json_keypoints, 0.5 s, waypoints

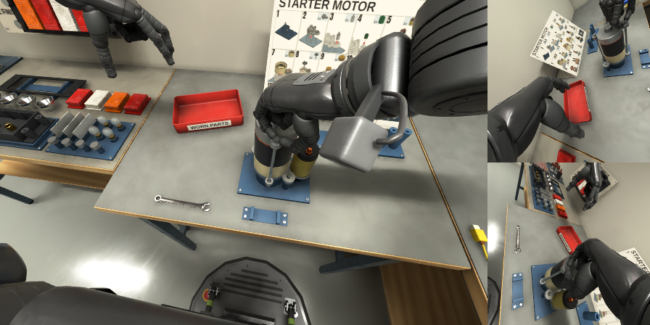R 348 2 1018, 6 9 -99, 58 81 11, 1, tips 17 34 107, 19 55 108, 6 44 67, -10 40 60, -21 39 54. L 458 276 1065, 0 -1 -100, -57 82 -1, 94, tips 15 8 124, 24 -101 125, 6 -102 125, -10 -41 66, -21 -39 59. Base. Camera 140 14 1266, 53 12 -84, 17 -98 -3
{"right": {"points": [340.3, -8.8, 1137.4, 342.1, -6.2, 1017.0, 353.9, 10.5, 1019.3], "thumb": [16.8, 33.8, 106.7], "index": [18.9, 55.0, 108.3], "middle": [6.3, 43.6, 66.7], "ring": [-9.7, 40.4, 59.5], "little": [-20.7, 39.1, 53.8]}, "left": {"points": [457.3, 277.2, 1184.6, 425.2, 323.4, 1064.1, 490.3, 229.4, 1065.0], "thumb": [14.9, 7.8, 124.2], "index": [24.0, -101.4, 125.4], "middle": [6.1, -101.6, 125.1], "ring": [-9.6, -40.7, 66.1], "little": [-20.9, -39.5, 59.4]}, "base": [0.0, 0.0, 0.000]}

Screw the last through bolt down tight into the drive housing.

{"right": {"points": [334.0, -4.2, 1137.3, 337.9, -2.0, 1017.0, 355.1, 8.2, 1019.4], "thumb": [18.4, 42.1, 101.9], "index": [20.3, 45.9, 102.8], "middle": [6.3, 44.1, 63.5], "ring": [-9.7, 41.7, 56.4], "little": [-20.5, 40.1, 52.3]}, "left": {"points": [457.4, 278.0, 1184.3, 425.2, 324.2, 1063.9, 490.3, 230.2, 1064.8], "thumb": [14.9, 7.7, 124.3], "index": [23.9, -100.9, 125.3], "middle": [6.1, -101.8, 125.1], "ring": [-9.6, -40.8, 66.2], "little": [-20.7, -39.5, 59.4]}}
